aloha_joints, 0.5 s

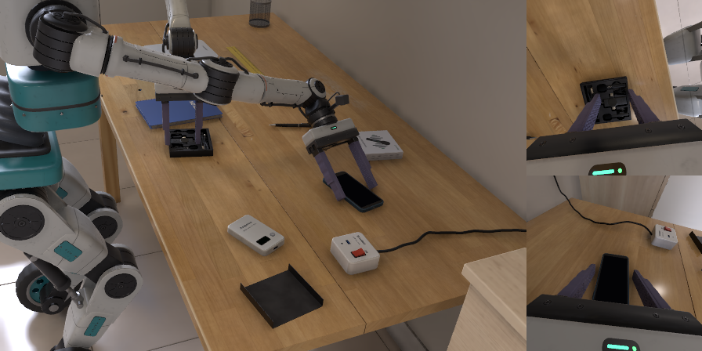R joints 73 12 -96 32 -143 85 110, 656 -410 17, 16 -78 -61, -98 -20 0, 88. L joints 100 -9 -113 95 -81 66 -3, 326 -97 31, 0 0 -100, -98 21 0, 65. Torso joints 283. Base. Camera -45 -1381 817, 35 75 -55, 92 -38 7
[1.741, -0.151, -1.966, 1.649, -1.422, 1.145, -0.046, 0.51, 1.269, 0.216, -1.668, 0.552, -2.499, 1.484, 1.928, 0.69, 0.283, 0.000, 0.000, 0.000]

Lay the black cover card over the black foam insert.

[1.762, -0.143, -1.943, 1.658, -1.403, 1.164, -0.050, 0.53, 1.324, 0.286, -1.661, 0.730, -2.489, 1.593, 1.947, 0.69, 0.283, 0.000, 0.000, 0.000]
